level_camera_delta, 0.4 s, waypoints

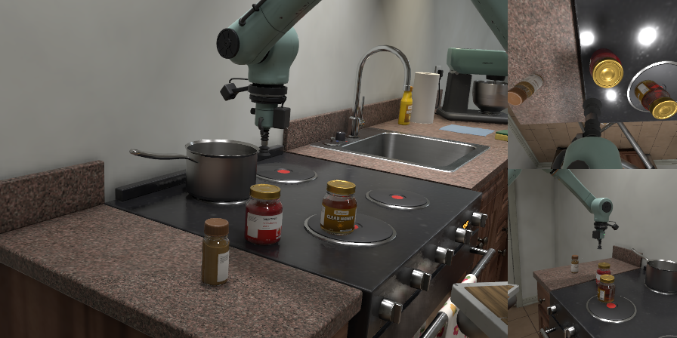R 31 231 984, 0 100 -1, 42 0 91, 40. Camera 411, 1 25 97, 100 -5 0

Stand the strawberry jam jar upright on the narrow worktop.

R513501529501503500500
